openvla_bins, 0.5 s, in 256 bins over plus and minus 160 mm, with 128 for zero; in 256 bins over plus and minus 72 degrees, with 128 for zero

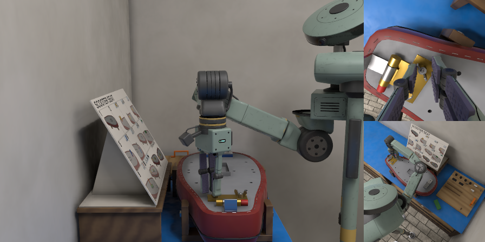R 75 159 941, 2 99 15, -45 -13 88, 23. Base. Camera 451, -2 -99 -15

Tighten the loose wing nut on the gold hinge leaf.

131 132 127 128 128 128 48 128 128 128
